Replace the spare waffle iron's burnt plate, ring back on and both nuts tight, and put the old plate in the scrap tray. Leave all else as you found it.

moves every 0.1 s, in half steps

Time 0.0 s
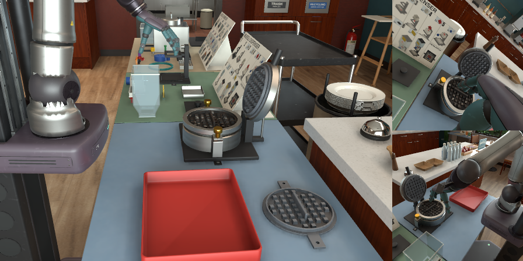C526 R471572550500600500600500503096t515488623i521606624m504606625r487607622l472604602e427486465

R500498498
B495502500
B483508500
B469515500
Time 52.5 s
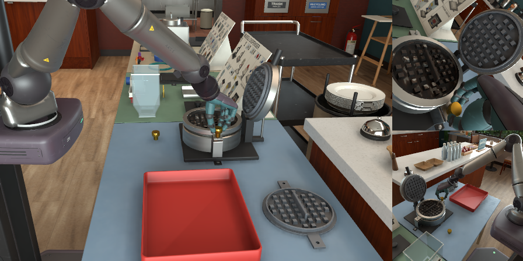C526 R521617498499600499570502572020t516529624i524563625m506564625r490542556l478542551e452511429

R501496494502408500500
R503494494504392498500
R503494494504378498500
R503496494504368498500t498519494r500501499
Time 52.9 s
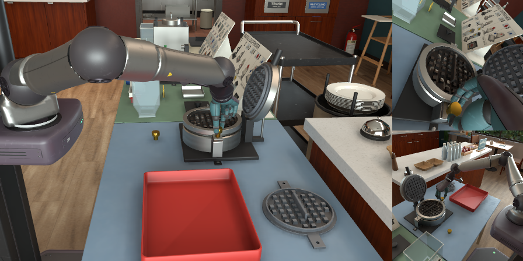C526 R521617498500600499512501599020t516529624i524563625m506565625r490542556l478542551e460541409

R504496496502364500500
R504496498502364500500
R504496498502366500500t498516495i498490497m500492497e578558603
R502496498502394500500t499507498i499495499m500496499
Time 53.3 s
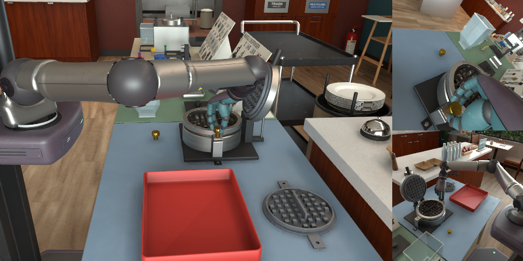C526 R522617497500600500436500577020t516530624i524564626m506565625r490543556l478542551e473556420

R502496498502434500500t500499500i500501500m500501500
R502496498500498500500t500497500i500502500m500502500
R500496498500562500500t500495500i500504500m500504500
R500496496500608500500t499494500i499506499m500505499r500499502l500499501e441470409
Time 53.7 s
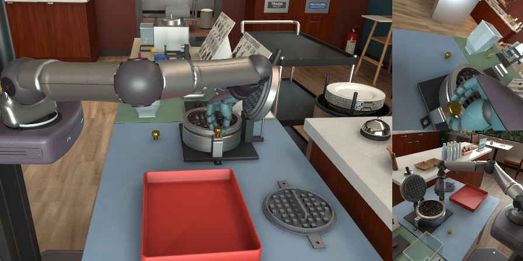C526 R522617497500600499440500580028t516526624i525568626m506569625r490543556l478542551e476558423

R498498496500628500500t499496500i499505499m500504500r500498506l501498505
R498498498500634500500i499502500m500501500r500499504l500499504e420430417
R496496500502634498500r500498504l501498504
R496498500502628498500i500499500r500499505l501499504
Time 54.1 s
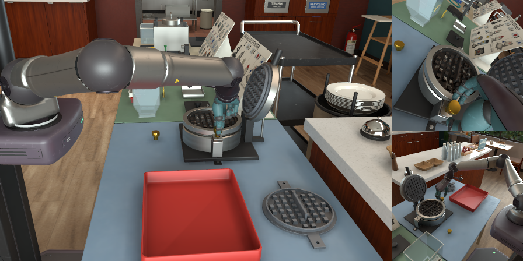C526 R522617497499600498516502599034t515523624i523571626m506571625r490540561l478539556e463546409

R494500501502620498500l501499504
R494500501502608498500r500501503
R496498500502590498500r500500502
R498496500502572498500r500500501
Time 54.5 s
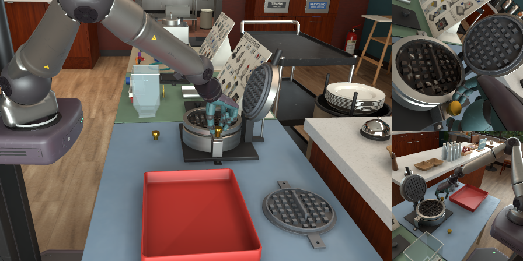C526 R521617497499600499571501571034t515523624i524571625m506571625r490540566l479539559e453516423

R498498500502564498500l500500501e466398656
R498498500500560500500
R498496500500558500500
R498494498500556498500
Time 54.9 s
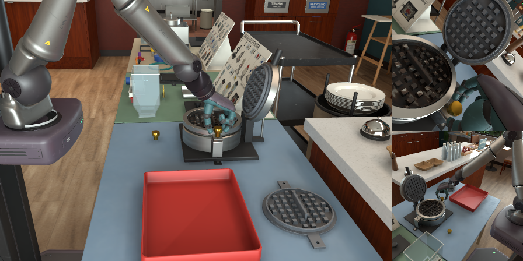C526 R521618497499600500591501541034t515523624i524571625m506571625r490540566l479539560e447501451

R500494498500554498500e460470658
R500494498500552498500
R500496496498552500500
R500498498498564500500e468506613
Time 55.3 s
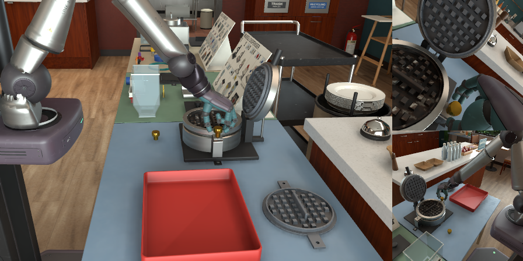C526 R521617497499600500600501510034t515523624i524571625m506571625r490540566l479539560e441497476

R500498498498588500500
R500498498498610498500
R498498500498624498500
R496498500498630500500
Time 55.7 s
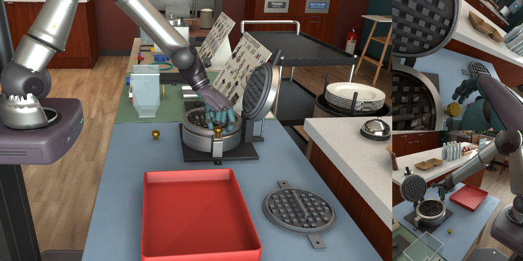C526 R522616497500600501585500447034t515523624i524571625m506571625r490540566l479539560e436500495

R496500500498634500500
R496502500498634502500e551564556
R496504500498634502500
R494504501500620504500t500504500i500495500m500495500
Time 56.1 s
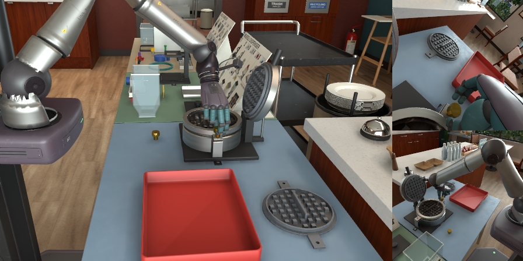C526 R522616498501600500520499402033t515523624i524571625m506571625r490540566l479539560e443510505

R494504501500584504500
R494502499500546504500t500504500i500495500m500495500
R496502498500518502500t500504500i500495500m500495500
Ri500501500m501500500
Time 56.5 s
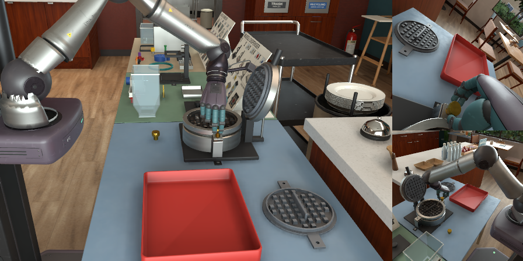C526 R522616498500600499492499400023t515527624i524565626m506565626r490540566l479539560e449517507

Rt499501500i500501500m500501500
Rt500505499i499496499m500496499r500500499l500501499
Rt501512497i499491498m499491497r500500497l501500498
Rt502518494i498488497m500489496l501500497
R498500498500498500500t502518494r500500497l501501497
R498498498500464500500t502519494i498489497m500490496r500500497l501500497
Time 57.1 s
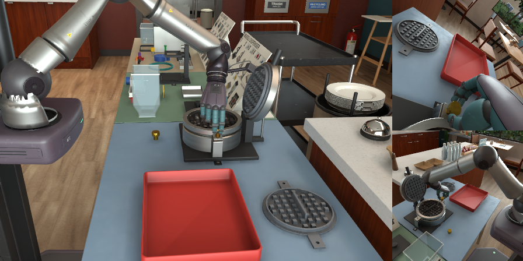C526 R522617498500600499493499400020t515529624i524564625m506564625r490540562l479540556e449517508

R498498498502420500500r500500497l501500498
R498498498502384500500r500500497l500500498
R498498498500370500500t501514496i499492498m500493497r500501497l500500498e442430457
R498498498500366498500t501515496l500500498
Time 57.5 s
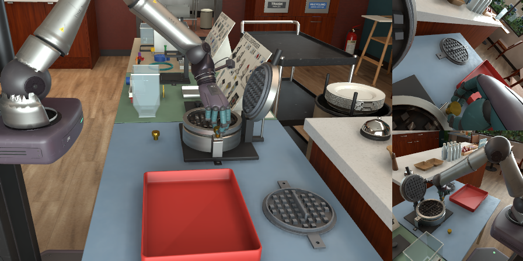C526 R522617498499600500557500418020t516529624i524564625m506563625r490540559l479539554e441508503

R498498498500366498500t501517495i499491497m500492497r500501498l500501498
R498498498502368500500t502520494i499490497m499491497r500501498
R498498498502372500500l500501499
R498498498502392500500r500501499l500501499
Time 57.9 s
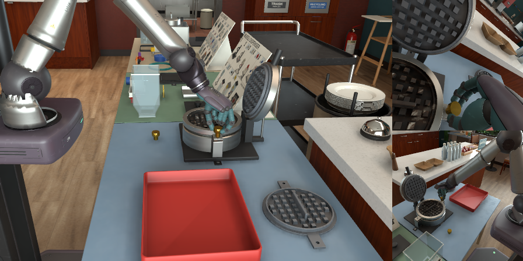C526 R521617497499600499597501474020t516529624i524564625m506563625r490541557l479540552e437499491

R498498498502418498500t501519494
R498498498502438498500
R498500498502446500500t500519494r499501499l500501499
R498500498502450500500e536508368
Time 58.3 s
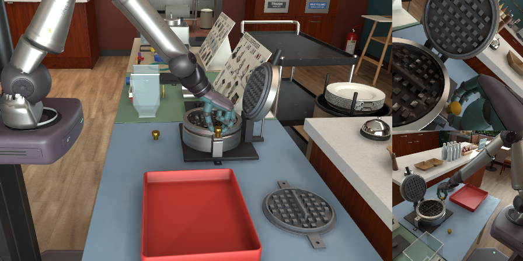C526 R521617497500600499597500523019t516530624i524564625m505563625r490542556l478542551e441497473

R500500496502450500500e537520354
R500500496502450500500
R500498496502448502500e537550334
R500498496502448502500
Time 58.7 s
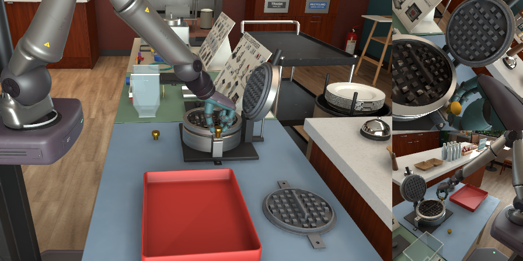C526 R521617497500600499585501553019t516530624i524564625m505563625r490543556l478542551e448501448

R500498498502448502500
R500498498502440502500e532604346
R500498498502424500500
R500496496502408500500
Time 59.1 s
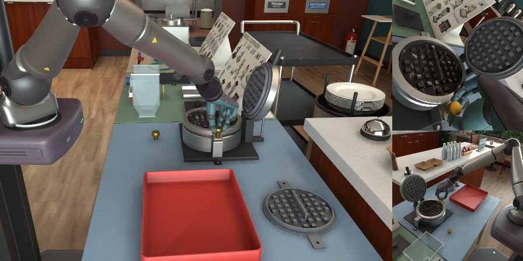C526 R521617497500600499558501582019t516529624i524564625m505563625r490543556l478542551e454518421

R502496496502392500500
R502496496502380500500t499514496i498492498m501493497
R502496498502370500500i498491497
R500496498502366502500t499516495i498490497m500492497e579612551
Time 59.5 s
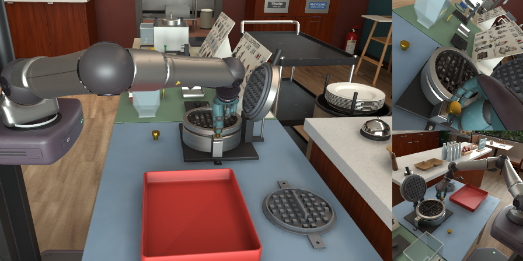C526 R522617497501600499499501600020t516530624i524565626m506564626r490543556l478542551e464547409

R500496498500364502500t499518494i498488496m500490496
R500496498500368502500t499515495i498490497m500491496
R500496500500398500500t500506499i499496499m500496499
R500496500500440500500t501499500i500501500m500501500
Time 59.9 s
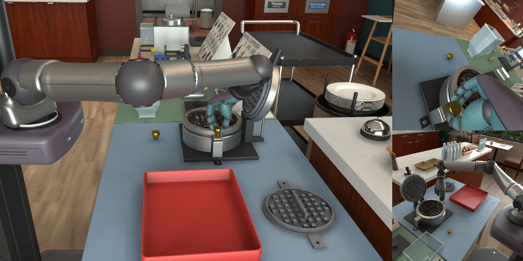C526 R522617498500600501426499568021t516530624i524566626m506565626r490543556l478542551e476558424

R498496498498506500500t500497500i500503500m500503500e500504498
R498498496498570500500t500495500i500504500m500505500
R498498496498612500500t499494500i500505500m500506500r500500503l500498503
R498496498500630500500t499496500i499504499m500504499r500499504l500499503
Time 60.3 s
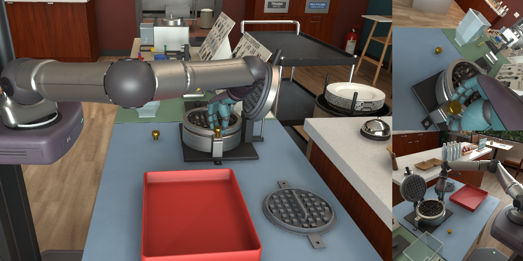C526 R522617497500600500450501586030t516525624i524570626m506570626r490543556l478542551e472556418

R496498500500634500500i499501499m500501499r500498507l501498506e423422425
R496498500502634500500l501499503
R496500500502628500500i500499500r500501504
R494500503502620500500r500500502l500500502
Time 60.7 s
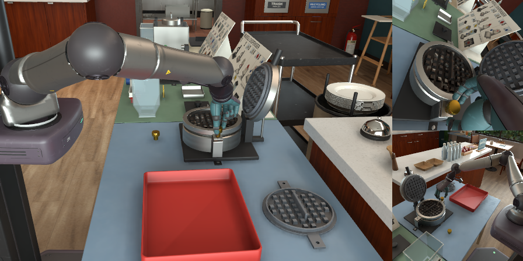C526 R522617497499600499535501594033t516523624i523571625m506571625r490541564l478540556e460539409

R494502503502606500500r500500502
R496500502502588498500
R498498500500572498500r500499501l501500502
R498496498500564498500r500499501e465396662
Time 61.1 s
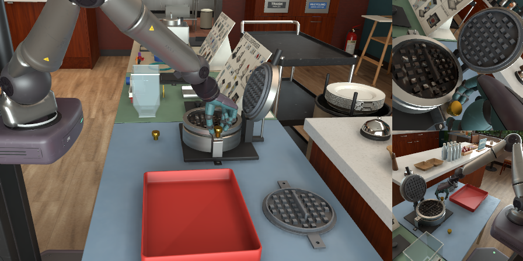C526 R521617497499600499578501563033t516523624i523571625m506571625r490540565l478540559e452510430

R498496498500560498500
R498496498500558498500
R500494500500556498500e461458664
R500494498500554498500
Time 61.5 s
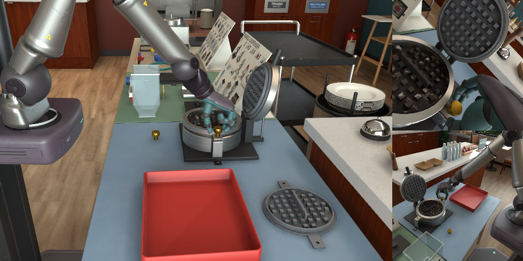C526 R521617498499600500595501533033t516523624i523571625m506571625r490540566l479540559e445498460

R500496498500552500500
R500496498500552500500
R500496498498568500500e469506615
R500496498498590498500
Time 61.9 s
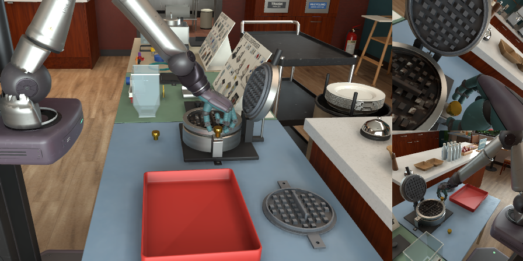C526 R521617497499600500600501497033t516523624i523571625m506571625r490540566l479540559e439497481

R500498500498610498500
R498498500498624498500
R498500500498632500500
R496500500498634500500
